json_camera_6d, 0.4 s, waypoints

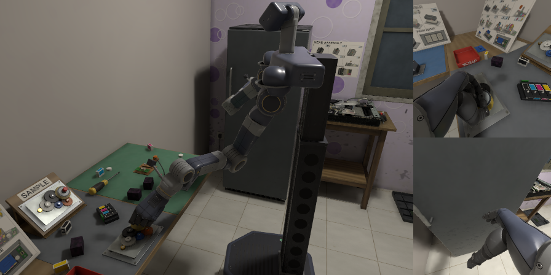R 318 -262 2084, -33 60 73, 79 -24 56, 96, tips 15 -12 123, 21 106 124, 4 106 125, -13 107 122, -28 104 102. L -241 289 1021, -45 69 56, 46 -35 81, 5, tips 17 -32 107, 18 -60 108, 7 -44 68, -10 -42 60, -22 -41 55. Base. Camera 733, 1 -92 -40
{"right": {"position": [0.318, -0.262, 2.084], "rotation": [-0.514, -0.761, 0.395, 0.791, -0.243, 0.562], "gripper": 0.096, "thumb": [0.015, -0.012, 0.123], "index": [0.021, 0.106, 0.124], "middle": [0.004, 0.106, 0.125], "ring": [-0.013, 0.107, 0.122], "little": [-0.028, 0.104, 0.102]}, "left": {"position": [-0.241, 0.289, 1.021], "rotation": [-0.762, -0.626, 0.163, 0.465, -0.355, 0.811], "gripper": 0.005, "thumb": [0.017, -0.032, 0.107], "index": [0.018, -0.060, 0.108], "middle": [0.007, -0.044, 0.068], "ring": [-0.010, -0.042, 0.060], "little": [-0.022, -0.041, 0.055]}, "base": [0.000, 0.000, 0.000]}

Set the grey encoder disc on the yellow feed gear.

{"right": {"position": [0.318, -0.262, 2.084], "rotation": [-0.514, -0.762, 0.395, 0.791, -0.242, 0.562], "gripper": 0.096, "thumb": [0.015, -0.012, 0.123], "index": [0.021, 0.106, 0.124], "middle": [0.004, 0.106, 0.125], "ring": [-0.013, 0.107, 0.122], "little": [-0.028, 0.104, 0.102]}, "left": {"position": [-0.241, 0.299, 1.026], "rotation": [-0.762, -0.626, 0.163, 0.465, -0.355, 0.811], "gripper": 0.003, "thumb": [0.018, -0.033, 0.105], "index": [0.018, -0.057, 0.107], "middle": [0.007, -0.044, 0.068], "ring": [-0.010, -0.042, 0.060], "little": [-0.021, -0.040, 0.055]}, "base": [0.000, 0.000, 0.000]}
